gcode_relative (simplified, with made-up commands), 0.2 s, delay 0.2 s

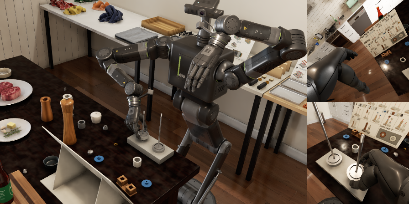R 360 -21 66, -15 48 -86, 95 30 0, 37, tips 14 10 124, 14 79 125, 6 45 62, -10 43 56, -22 42 51. L 398 278 491, 0 0 -100, -100 0 0, 96, tips 15 12 123, 21 -106 124, 4 -106 125, -13 -107 122, -28 -104 102. Base. Camera 1318 893 1056, -64 -57 -52, -69 72 7

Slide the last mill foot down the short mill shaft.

T1 G91 G1 X0.0 Y-0.1 Z-2.6 A0.0 B0.0 C0.0 S21.8
T2 G91 G1 X-0.3 Y-0.2 Z0.1
